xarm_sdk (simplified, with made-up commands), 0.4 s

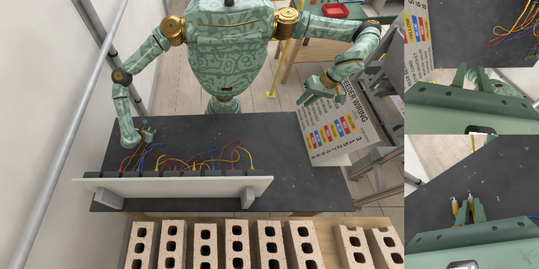R 309 -428 16, -61 26 -75, 38 92 0, 13. L 372 293 313, -1 -34 -94, -5 -94 34, 26. Base. Camera 893 -74 969, -51 -6 -86, 0 100 -7
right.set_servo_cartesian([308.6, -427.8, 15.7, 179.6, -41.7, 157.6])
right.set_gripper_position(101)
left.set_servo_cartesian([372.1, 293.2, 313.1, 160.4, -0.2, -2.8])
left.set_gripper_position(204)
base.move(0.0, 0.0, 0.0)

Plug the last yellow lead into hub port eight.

right.set_servo_cartesian([314.0, -424.3, 63.8, 179.0, -38.6, 156.4])
right.set_gripper_position(0)
left.set_servo_cartesian([373.1, 293.1, 313.0, 160.4, -0.1, -2.8])
